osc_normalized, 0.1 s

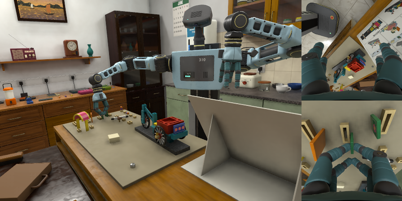R 335 -548 56, 12 23 -97, -89 46 0, 0, tips 18 -7 131, 19 9 131, -19 6 130, -19 -5 130. L 415 207 281, 3 -8 -100, 95 30 0, 112, tips 19 66 131, 19 -66 131, -19 -66 131, -19 66 131. Base. Camera 1230 300 404, -85 -47 -23, -47 88 -6

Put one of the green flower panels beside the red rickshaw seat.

[0.030, 0.083, 0.044, 0.000, 0.000, 0.000, 1.00, 0.000, 0.000, 0.000, 0.000, 0.000, 0.000, 0.000, 0.000, 0.000, 0.000, 0.000, 0.000, 0.000, 0.000, 0.000, 0.000, 0.000, 0.000, -1.00, 0.000, 0.000, 0.000, 0.000, 0.000, 0.000, 0.000, 0.000, 0.000, 0.000, 0.000, 0.000, 0.000, 0.000, 0.000]
